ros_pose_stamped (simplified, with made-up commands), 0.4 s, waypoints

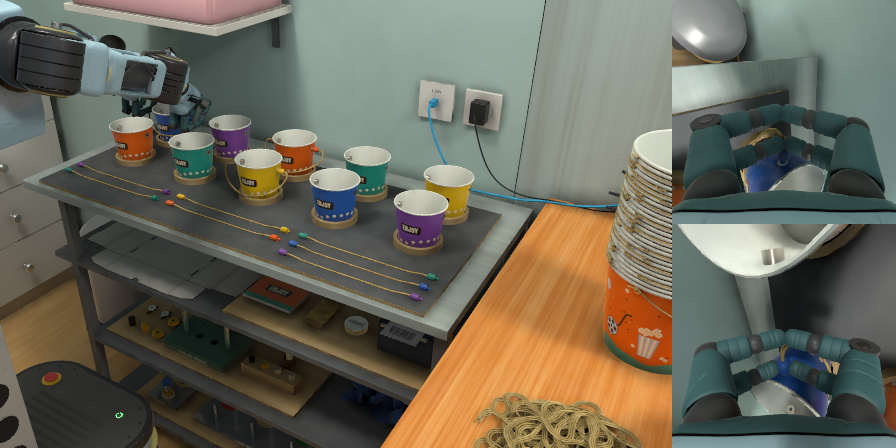R 657 21 71, 50 9 -86, -87 8 -49, 0, tips 19 -6 108, 19 7 108, -19 12 109, -19 -12 109. L 658 195 79, 53 10 -84, 85 -9 52, 0, tips 19 4 110, 19 -7 111, -19 -6 110, -19 7 110. Base. Camera -577 -1138 707, 75 44 -50, 51 -86 1
right_pose: {position: {x: 0.6566, y: 0.0215, z: 0.0706}, orientation: {x: -0.664, y: 0.700, z: -0.142, w: 0.221}}
right_gripper: {position: 0.0000}
right_thumb: {thumb_x: 0.0186, thumb_y: -0.0056, thumb_z: 0.1085}
right_index: {index_x: 0.0186, index_y: 0.0075, index_z: 0.1082}
right_middle: {middle_x: -0.0186, middle_y: 0.0119, middle_z: 0.1087}
right_ring: {ring_x: -0.0186, ring_y: -0.0124, ring_z: 0.1087}
left_pose: {position: {x: 0.6582, y: 0.1951, z: 0.0788}, orientation: {x: 0.698, y: 0.658, z: 0.236, w: 0.153}}
left_gripper: {position: 0.0000}
left_thumb: {thumb_x: 0.0186, thumb_y: 0.0038, thumb_z: 0.1098}
left_index: {index_x: 0.0186, index_y: -0.0073, index_z: 0.1105}
left_middle: {middle_x: -0.0186, middle_y: -0.0065, middle_z: 0.1095}
left_ring: {ring_x: -0.0186, ring_y: 0.0071, ring_z: 0.1097}
base: {forward: 0.0000, left: 0.0000, turn_left: 0.000}

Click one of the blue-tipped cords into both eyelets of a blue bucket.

right_pose: {position: {x: 0.6563, y: 0.0225, z: 0.0705}, orientation: {x: -0.664, y: 0.700, z: -0.142, w: 0.220}}
right_thumb: {thumb_x: 0.0186, thumb_y: -0.0044, thumb_z: 0.1075}
right_index: {index_x: 0.0186, index_y: 0.0056, index_z: 0.1071}
right_middle: {middle_x: -0.0186, middle_y: 0.0098, middle_z: 0.1073}
right_ring: {ring_x: -0.0186, ring_y: -0.0102, ring_z: 0.1073}
left_pose: {position: {x: 0.6557, y: 0.1938, z: 0.0789}, orientation: {x: 0.687, y: 0.670, z: 0.240, w: 0.145}}
left_thumb: {thumb_x: 0.0186, thumb_y: -0.0063, thumb_z: 0.1008}
left_index: {index_x: 0.0186, index_y: 0.0088, index_z: 0.0965}
left_middle: {middle_x: -0.0186, middle_y: 0.0076, middle_z: 0.0974}
left_ring: {ring_x: -0.0186, ring_y: -0.0069, ring_z: 0.0976}
